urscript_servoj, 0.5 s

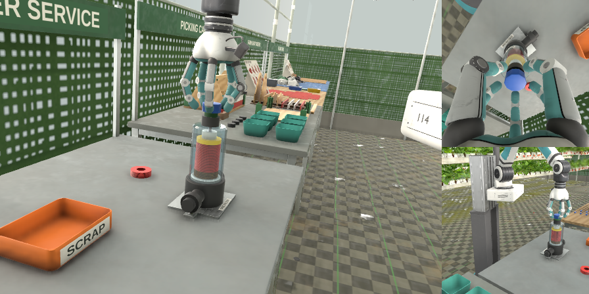R joints 38 26 105 0 49 -7, 470 -318 235, -1 0 -100, 86 -51 0, 57, tips 0 -36 146, 34 -11 147, 22 30 147, -22 29 147, -34 -11 147. Torso joints 716. Base. Camera 545 454 353, -13 -96 -27, -99 11 9
servoj([0.6577, 0.4491, 1.8399, -0.0059, 0.8549, -0.1191])
rq_move(163)
set_thumb([0.000, -0.036, 0.146])
set_index([0.034, -0.011, 0.147])
set_middle([0.022, 0.030, 0.147])
set_ring([-0.022, 0.029, 0.147])
set_little([-0.034, -0.011, 0.147])
set_torso([0.716])
set_base([0.000, 0.000, 0.0000])

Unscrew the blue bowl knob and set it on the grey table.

servoj([0.6607, 0.4504, 1.8377, -0.0002, 0.8552, 0.9081])
set_thumb([0.000, -0.037, 0.146])
set_middle([0.022, 0.030, 0.146])
set_little([-0.035, -0.012, 0.147])
